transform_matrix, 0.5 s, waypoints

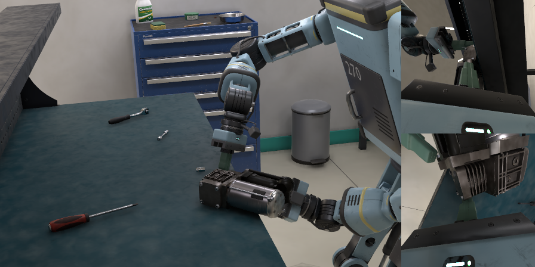R 474 -55 38, 30 29 -91, 62 66 42, 0. L 376 -12 8, 88 -20 43, 47 50 -73, 0. Base. Camera 712 1391 697, -12 -93 -34, -99 15 -5
right matrix: -0.723 0.620 0.305 0.474 0.691 0.661 0.293 -0.055 -0.020 0.422 -0.906 0.038; gripper: 0.000
left matrix: 0.066 0.471 0.880 0.376 -0.842 0.500 -0.204 -0.012 -0.536 -0.727 0.429 0.008; gripper: 0.000
base: 0.000 0.000 0.000

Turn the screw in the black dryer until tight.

right matrix: -0.723 0.620 0.304 0.473 0.690 0.661 0.293 -0.054 -0.020 0.422 -0.906 0.038
left matrix: 0.066 0.471 0.880 0.385 -0.841 0.500 -0.204 -0.006 -0.536 -0.727 0.430 0.001
